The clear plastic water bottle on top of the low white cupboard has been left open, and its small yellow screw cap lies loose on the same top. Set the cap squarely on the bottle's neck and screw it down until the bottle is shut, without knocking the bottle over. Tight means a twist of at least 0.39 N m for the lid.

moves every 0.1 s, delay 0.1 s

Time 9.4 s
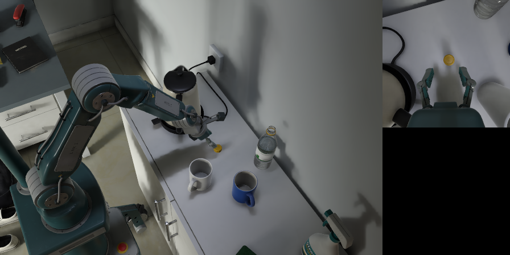C553 R513775442549586515529500404049

hold
hold
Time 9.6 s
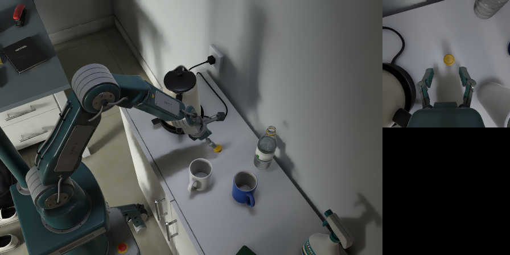C553 R513774442549586515529500404049

hold
R500497498
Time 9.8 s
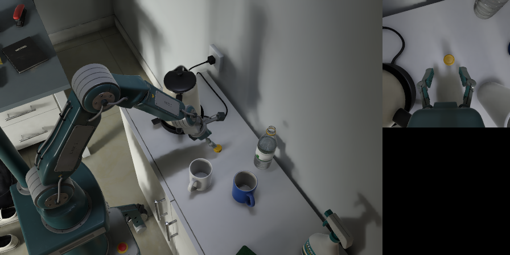C553 R513774442549586515529500404049

hold
R499497498
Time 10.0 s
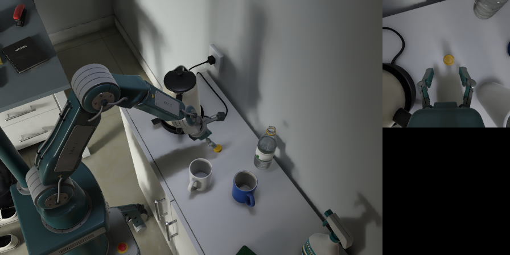C553 R513774442549586515529500404049

hold
hold
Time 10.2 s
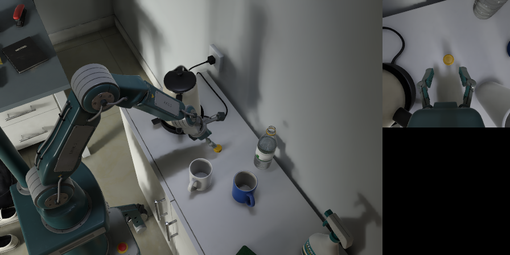C553 R513774442549586515529500404049

R506515498
R513530498
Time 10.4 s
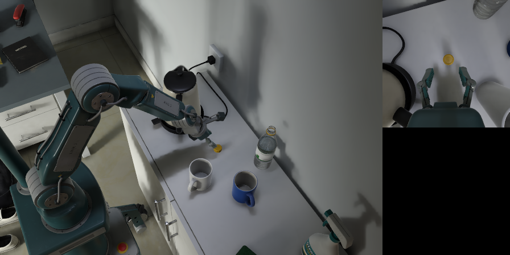C553 R513774442550585515529500404049

R514531499
R512521500501501500491
